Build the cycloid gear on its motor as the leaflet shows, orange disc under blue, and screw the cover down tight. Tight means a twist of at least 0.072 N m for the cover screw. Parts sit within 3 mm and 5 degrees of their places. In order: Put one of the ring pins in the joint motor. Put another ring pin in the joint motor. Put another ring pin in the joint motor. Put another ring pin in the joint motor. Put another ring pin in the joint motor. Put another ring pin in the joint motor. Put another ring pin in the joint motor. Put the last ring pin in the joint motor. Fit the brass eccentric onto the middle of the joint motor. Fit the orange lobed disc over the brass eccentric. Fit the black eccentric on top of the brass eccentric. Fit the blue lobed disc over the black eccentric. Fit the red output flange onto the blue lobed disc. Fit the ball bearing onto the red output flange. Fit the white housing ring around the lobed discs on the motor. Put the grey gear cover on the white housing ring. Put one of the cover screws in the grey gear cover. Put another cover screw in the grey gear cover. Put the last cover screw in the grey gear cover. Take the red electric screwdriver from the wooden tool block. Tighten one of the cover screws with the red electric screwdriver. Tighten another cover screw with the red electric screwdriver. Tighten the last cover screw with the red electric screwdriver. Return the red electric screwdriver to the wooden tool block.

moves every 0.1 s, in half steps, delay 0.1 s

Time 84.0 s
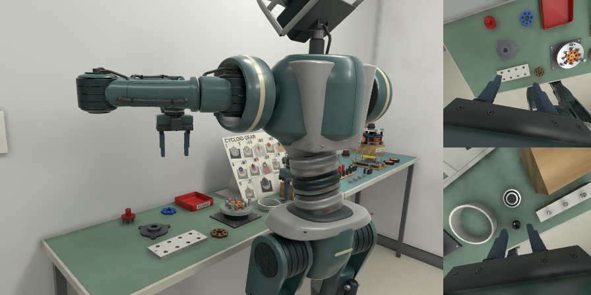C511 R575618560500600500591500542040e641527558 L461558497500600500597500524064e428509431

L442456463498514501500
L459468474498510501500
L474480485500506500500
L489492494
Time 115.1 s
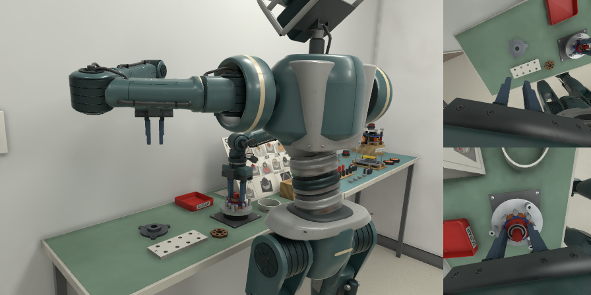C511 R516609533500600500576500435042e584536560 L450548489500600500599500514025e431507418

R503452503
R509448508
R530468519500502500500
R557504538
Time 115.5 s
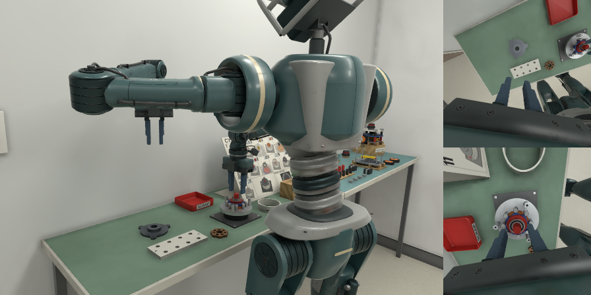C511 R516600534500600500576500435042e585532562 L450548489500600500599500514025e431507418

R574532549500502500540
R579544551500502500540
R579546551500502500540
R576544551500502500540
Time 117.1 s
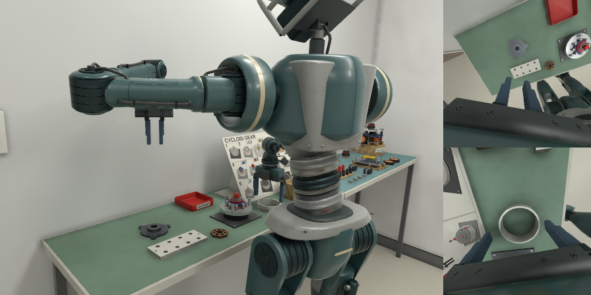C511 R550617556500600500576500435110e620533563 L450548489500600500599500514025e431507418

R502528499500490500500
R502524499
R500518500
R500510500
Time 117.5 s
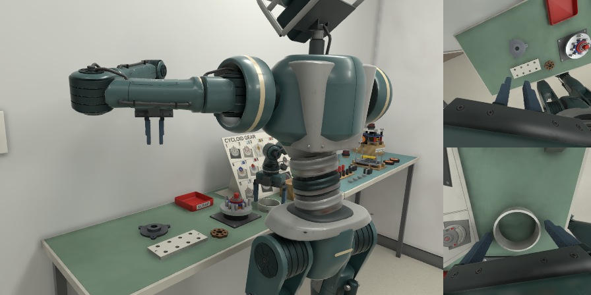C511 R551623556500600500582500443110e619534563 L449548489500600500599500514025e431508418

hold
hold
R500500500500500500460
R500500500500500500460
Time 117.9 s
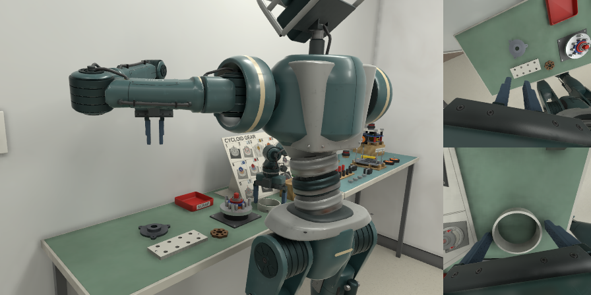C511 R551624556500600500582500443110e618535563 L450548489500600500599500514025e431508418

R500500500500500500460
R500500500500500500460
R500500500500500500460
R500500500500500500490
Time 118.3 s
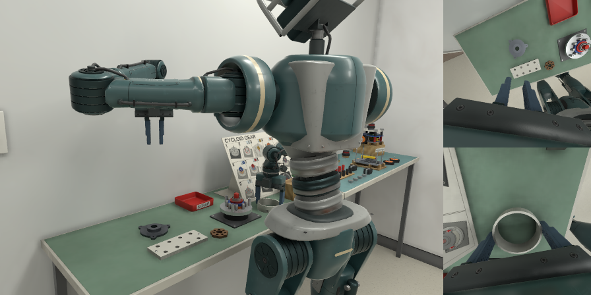C511 R551624556500600500582500443091e618535563 L450548489500600500599500514025e431508418

R500500500500500500490
R500500500500500500490
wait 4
R500476500500498500500
R499452498500496500500
R484436490500494500500
R466430479499490498500
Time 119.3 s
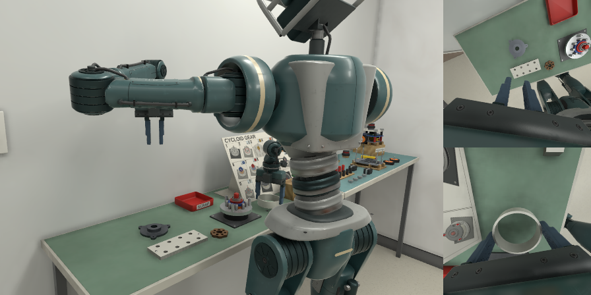C511 R551617555500600500583500444091e619533564 L450548489500600500599500514025e431508418

R444434466499486498500
R431442457500484500500
R424450452500484500500
R421452452500486500500
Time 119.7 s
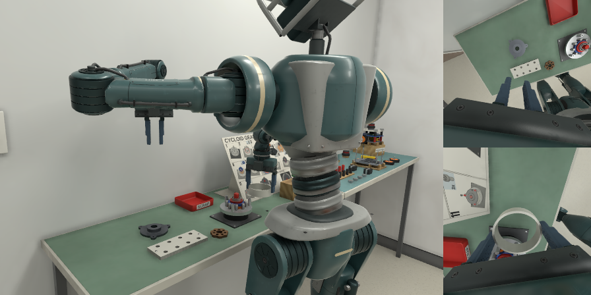C511 R538604547500600500588500453091e611529566 L450548489500600500599500514025e431508418

R420454453500486500500
R421458452500486500500
R431480457498486501500
R444508466498486501500
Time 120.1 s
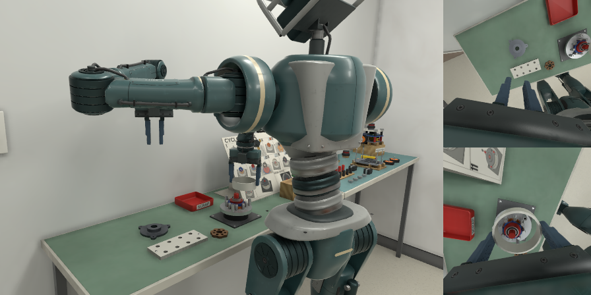C511 R521594537500600499593499463091e592526565 L449548489500600500599500514025e431508418

R467530481498488501500
R489540494
R500536500500498500500
R503524500
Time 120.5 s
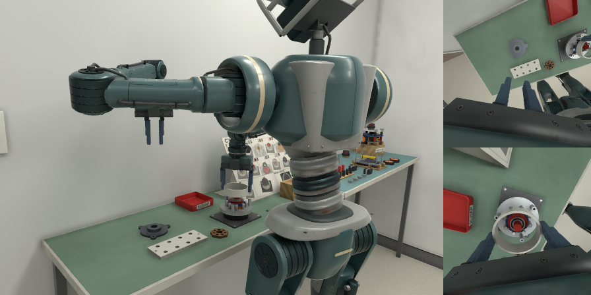C511 R515601533500600499595499469091e584530562 L450548489500600500599500514025e431508418

R502514499
R500504500
hold
hold
hold
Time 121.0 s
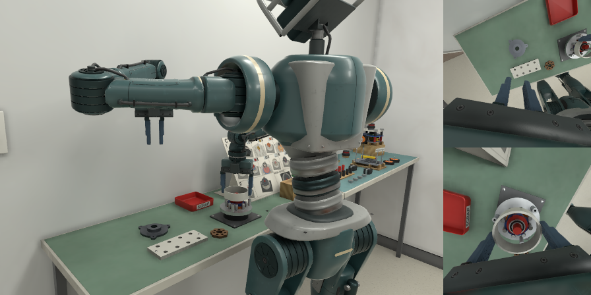C511 R516603533500600499595499469091e583531561 L450548489500600500599500514025e431508418

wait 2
R500506500
R500514500500500503500
R500520500
R500522500
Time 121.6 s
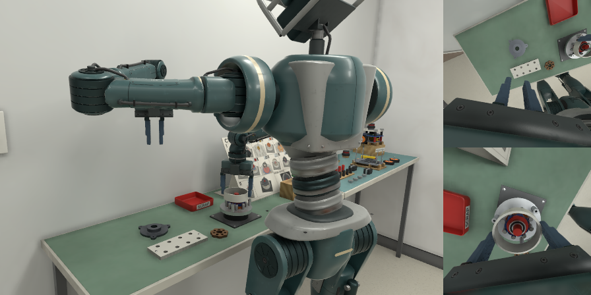C511 R515605533499600499595500470091e584532561 L449548489500600500599500514025e431508418

R500524500
R500524500
R500524500
R500522500
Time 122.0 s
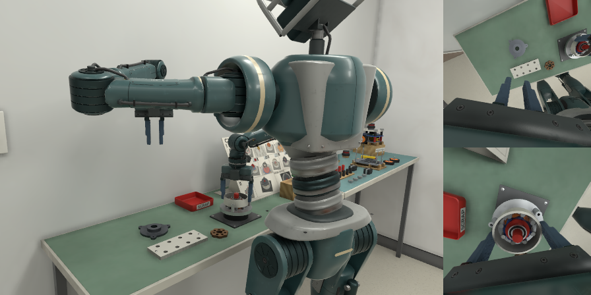C511 R516611533499600499595500469091e584535560 L450548489500600500599500514025e431508418

R500514500
hold
hold
R500500500500500500514 L498524504500500500540
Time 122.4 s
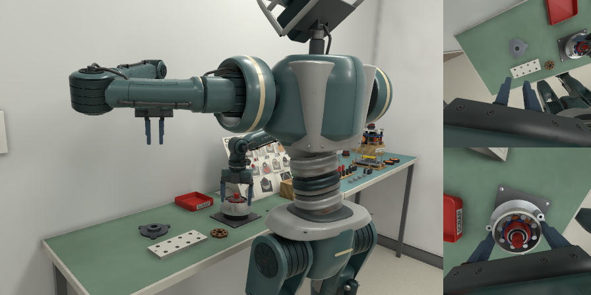C511 R516613533499600499595500469091e583536560 L450548489500600500599500514025e431508418

R500498500500500500506 L497548508
R499480498 L494572511
R500458500 L493586514e497508508
R500446500 L493596517
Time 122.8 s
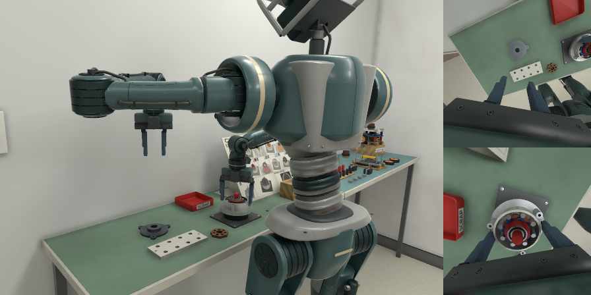C511 R515608533499600499595501470097e584534561 L448562492501600500599500515052e430510419

R504442502500496500500 L494600518501498502500
R519438510500490500500 L493602517
R540436518500482500500 L493600517
R563440527500478500500 L493600517
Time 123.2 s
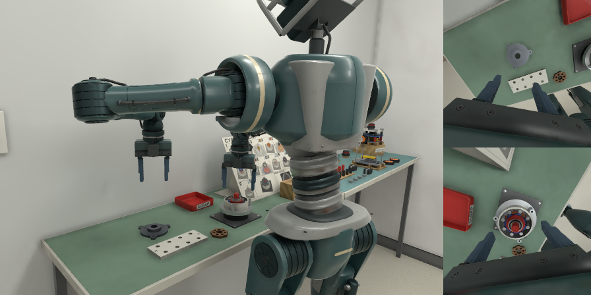C511 R518597535499600499597501474097e586529563 L447582495500600500599500516065e430513422

R581446533499476498500 L493600517
R587448536499476498500 L493598517501498502500
R587448536502476499500 L493596517e501530541
R585448537502476499500 L493584514
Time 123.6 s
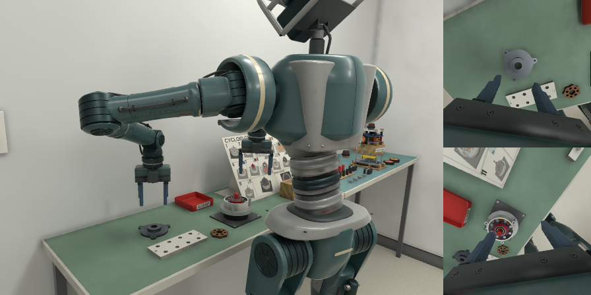C511 R538583543499600499600501494097e609518568 L445606499500600500599500517065e430522432

R587448536499476498500 L495568512
R588448538499476498500e600460485 L498548507
R587448536499476498500 L498528504
R585448537502476499500
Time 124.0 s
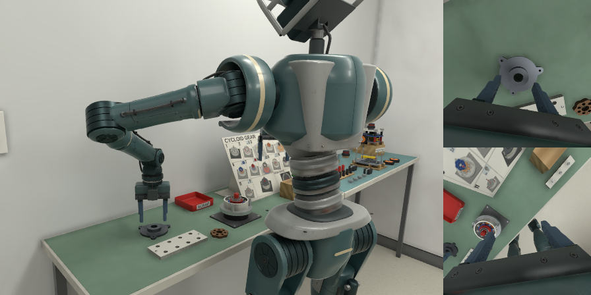C511 R554573550499600499599501510097e625511566 L445617501500600500599500517065e430526436

R585448537502476499500 L500504500
R585448537499476498500
R585448537499476498500
R585450537502478499500
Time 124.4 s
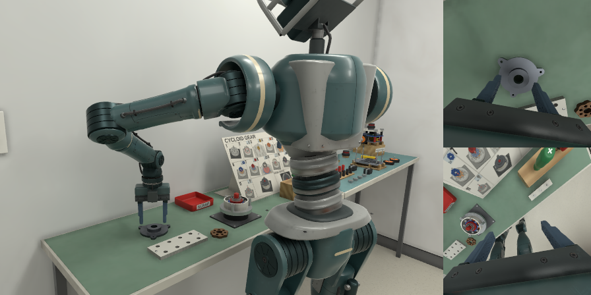C511 R573562558499600499596501528097e646506558 L445618501500600500599500517065e430527437

R584450536502478499500
R576456532500480497500
R562464529499484498500
R541474520500488500500
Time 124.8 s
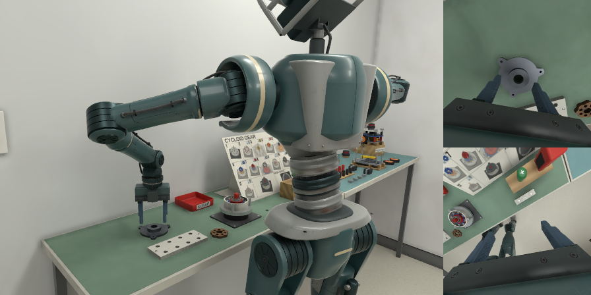C511 R590551565500600500590500543097e661505546 L445618501500600500599500517065e430527437

R525484510502492499500
R512494505
hold
hold
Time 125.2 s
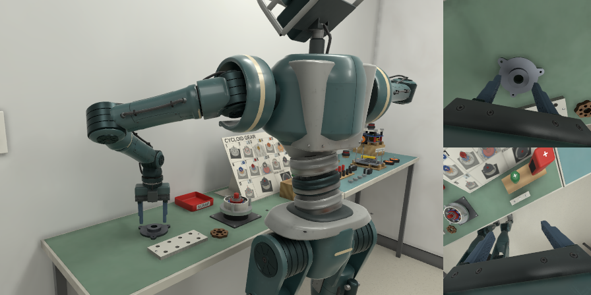C511 R595548567500600500588500547097e665505542 L445618501500600500599500517065e430527437

hold
L503516500
L504530502
L504530502
L502522499
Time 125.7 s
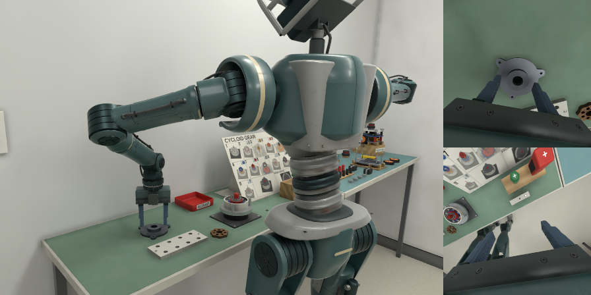C511 R595548567500600500588500547097e665505542 L445621502500600500599500517065e431528438

L502514499
hold
hold
L500498500500500500460
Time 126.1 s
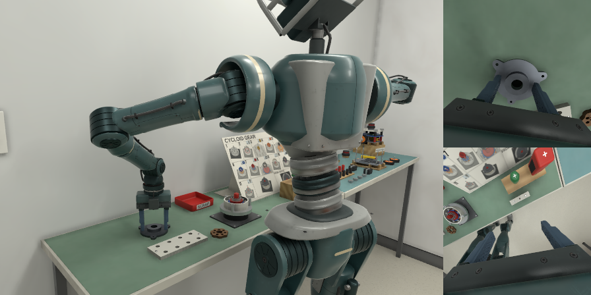C511 R595548567500600500588500547097e665505542 L445624502500600500599500517065e431530439

L500498500500500500460
L498500501500500500460
L498500501500500500460
L500500500500500500460
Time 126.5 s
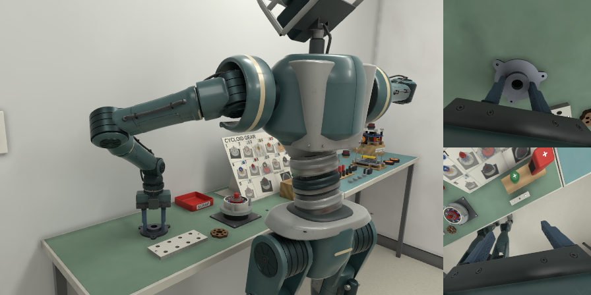C511 R595548567500600500588500547097e665505542 L445624502500600500599500517048e431530439

L500500500500500500490
L500500500500500500490
L500500500500500500490
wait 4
L500476500
L505454503500504500500
L533446517500508500500
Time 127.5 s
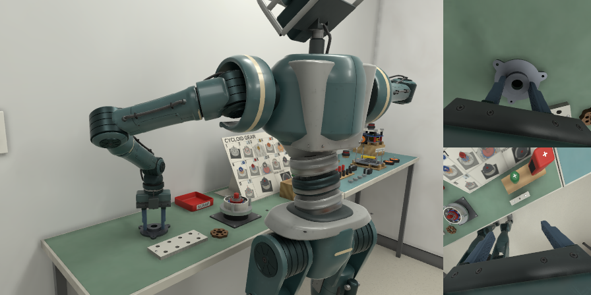C511 R595548567500600500588500547097e665505542 L445621502500600500599500517047e431528437

L566452530500512500500
L587458539500516500500
L595464542500516500500e507504563
L595468542500514500500
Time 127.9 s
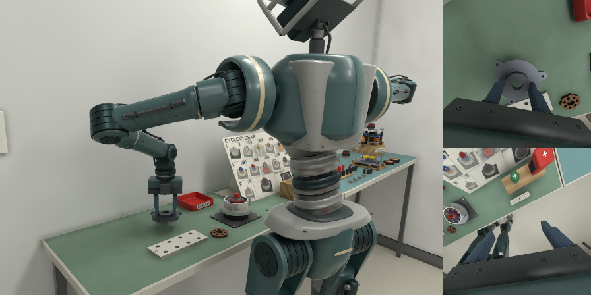C511 R595548567500600500588500547097e665505542 L457612507500600500600500508047e431528442

L593468541499514498500
L595468542500516497500
L595468542502516499500
L595468542500514500500
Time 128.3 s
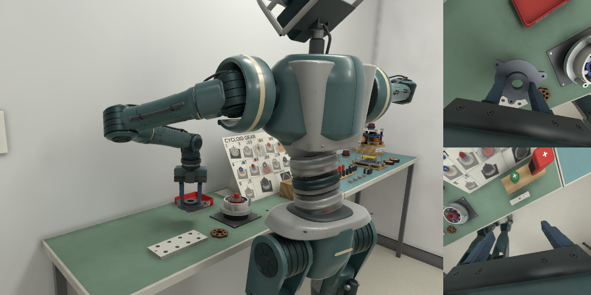C511 R595548567500600500588500547097e665505542 L480604517500600500600500496047e436530462

L595466542500514500500e538500586
R500500500 L595466542502514499500
L595468542502516499500
L593474541500516500500
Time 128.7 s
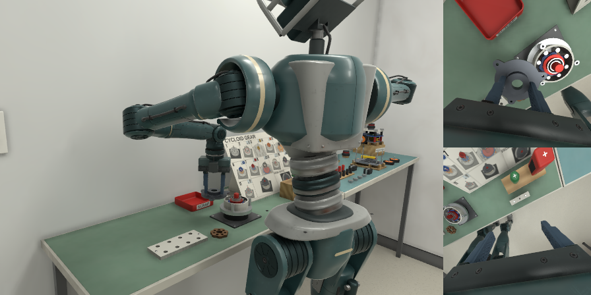C511 R595548567500600500588500547097e665505542 L498598525500600501599500486047e442531475

L587484536500516500500
L559512526502514499500
L526540512502510499500
L507544502
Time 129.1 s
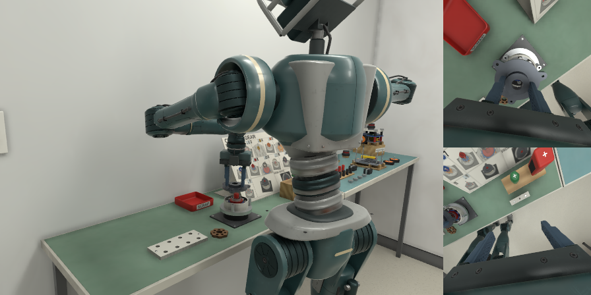C511 R595548567500600500588500547097e665505542 L516595532500600501597500475047e454533489

L502530499500502500500
L500514500
hold
hold
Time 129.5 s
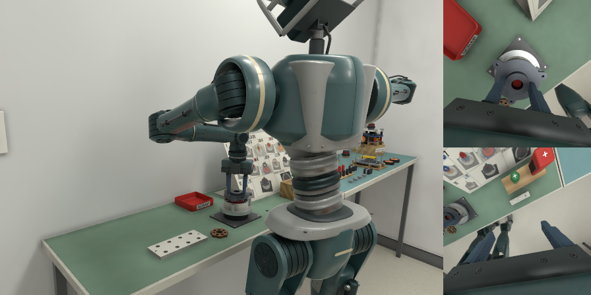C511 R595548567500600500588500547097e665505542 L516602533500600501596500473047e455536489

hold
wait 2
L500502500499498498500
L500504500498498494500
L500506500496498490500e492500491
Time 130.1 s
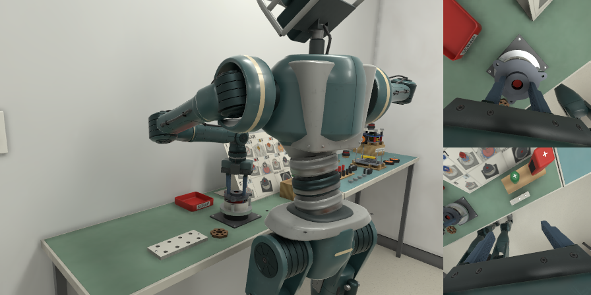C511 R595548567500600500588500547097e665505542 L516603532501600500596499473047e455536489

L498506501499500493500
L499504498
L500502497507500505500
L502500499512500508500
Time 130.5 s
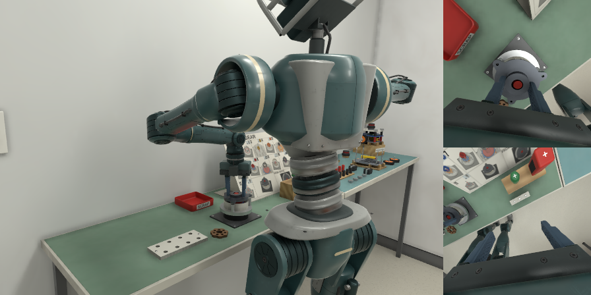C511 R595548567500600500588500547097e665505542 L516604532505600500596495474047e454537488

L501500502505500512500
L500500500495500512500
L501500502488500505500
L501500502486500496500
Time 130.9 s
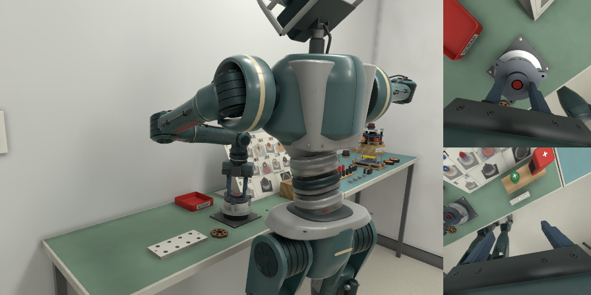C511 R595548567500600500588500547097e665505542 L516604532497600501596503473047e456536490

L498500501496500493500
L499502498505500493500
L499504498506500498500
L500504500504500502500
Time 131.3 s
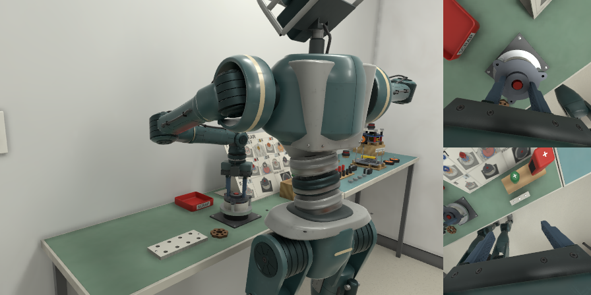C511 R595548567500600500588500547097e665505542 L516605532502600499596498474047e456537489

L500506500
L502504499
hold
L500502500
hold
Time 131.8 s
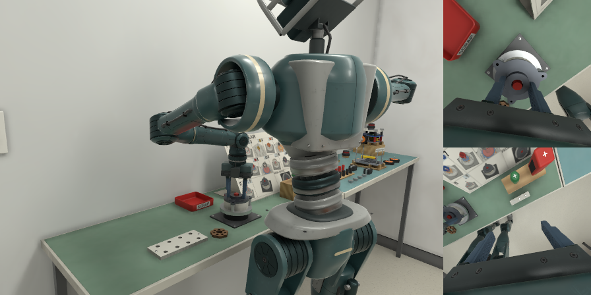C511 R595548567500600500588500547097e665505542 L516606532500600500596500473047e456537489

hold
R498522501500502500460 L500504500500500500514
R495546504500504500460 L500500500500500500505
R493570504498506501460 L500482500
R490584506498506501460 L497460500
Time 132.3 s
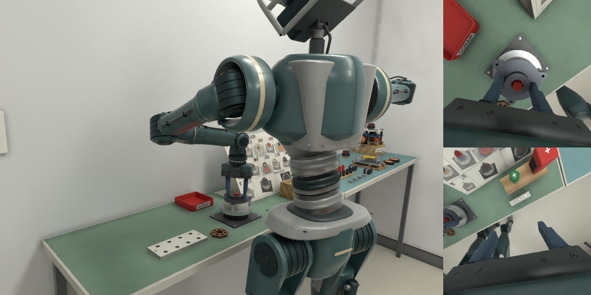C511 R594555568500600500589500545080e665506542 L516605532500600500596500473052e456537489

R491594508500506500460 L488444492500496500500
R491598508500508500460e488512513 L471436482500490500500e464462483
R490598506501508502462 L450438469499488498500
R490598506501508502500 L434444457499488498500
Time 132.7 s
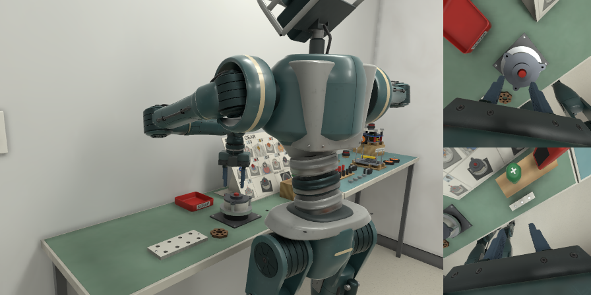C511 R592579570500600500592500540040e662510546 L510592529500600500598500479052e449530485

R491600505500508500500 L427446452500488500500
R490600506500508500500 L426446451500486500500
R490598506501508502500 L427448452498486501500
R491594508501508502500 L425448453498488501500
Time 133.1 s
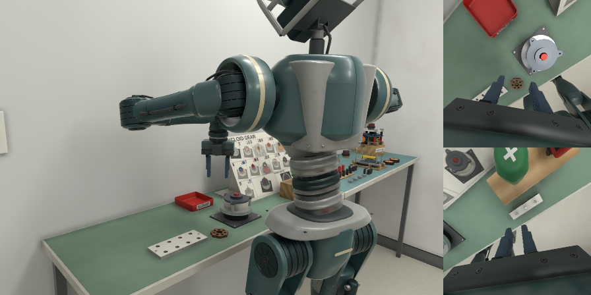C511 R590598571500600499594500535020e658515549 L496581519500600501599500487052e439524473

R492582507500506500500 L424448452497488500500
R494568505502506499500e470522518 L424446452499488498500
R497546503 L427446452500488500500
R497526503501502502500 L427446452498488501500
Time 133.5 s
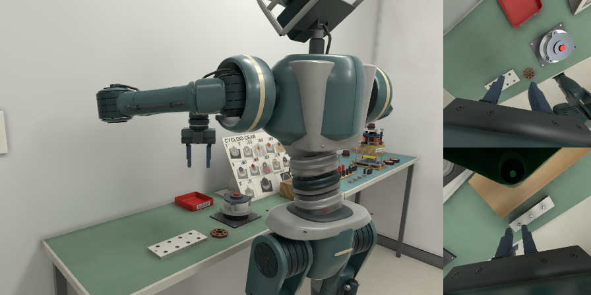C511 R589615572501600500595499531020e651521554 L480570509501600501600499496052e431517454

L425448453498488501500
R500502500 L425448453500488500500
L424448452498486501500
L428450454498488501500
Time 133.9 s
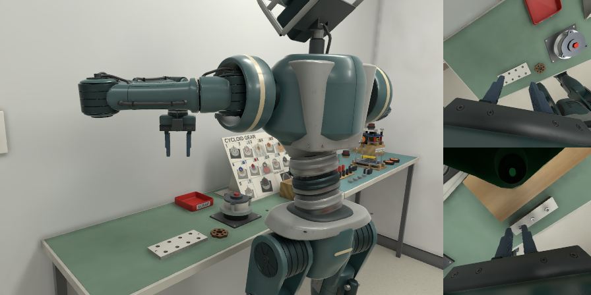C511 R588617572500600500595500530020e650522554 L464558498500600501600500505052e428511434

L436456460498490501500
L447464466498492501500
L465474478500494500500
L478484487500496500500
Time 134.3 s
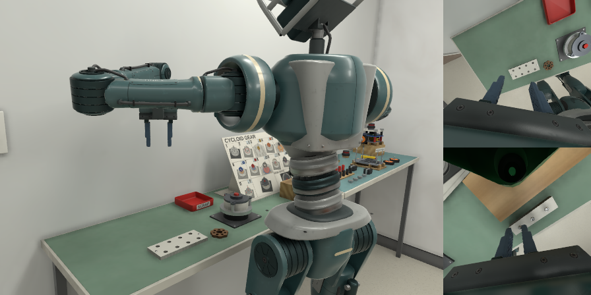C511 R588617572500600500595500530020e650522554 L451549490500600500599500513052e430508420

L490494495
hold
L500500500
hold
R500502500
R506514498
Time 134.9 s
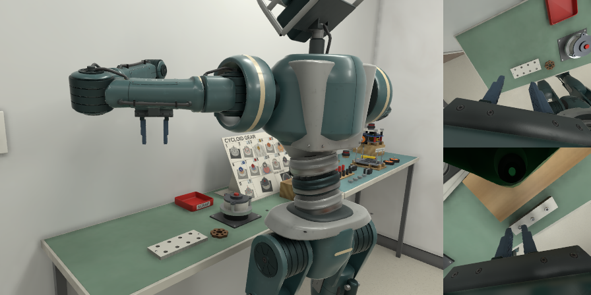C511 R588617572500600500595500530020e650522554 L449548489500600500599500514052e431508417

R512524495
R510526496
R503520497
R502512499
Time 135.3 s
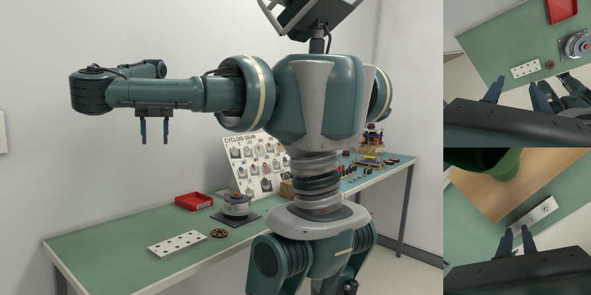C511 R590621571500600500595500530020e650524554 L450548489500600500599500514052e431508418

hold
hold
R498498501500500500480
hold
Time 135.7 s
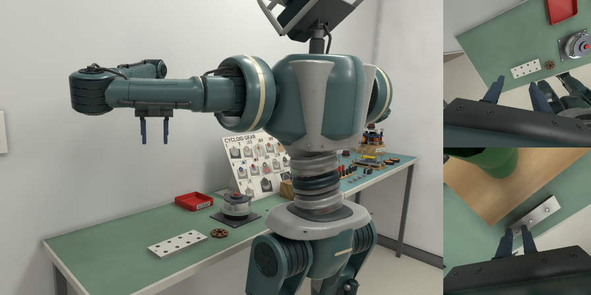C511 R590622571500600500595500530018e649524554 L450548489500600500599500514052e431508418

hold
hold
hold
hold
R499478498
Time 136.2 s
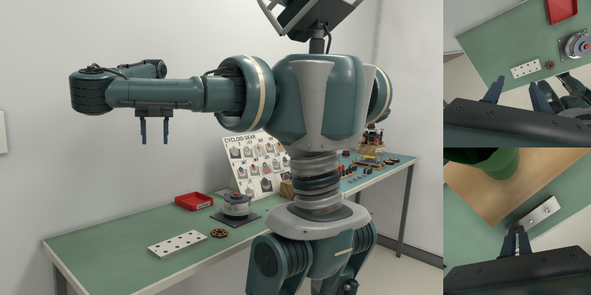C511 R590622572500600500595500530008e649524554 L449548489500600500599500514052e431508418

R493456495
R470450481500498500500
R442458460499496498500
R423468450499496498500
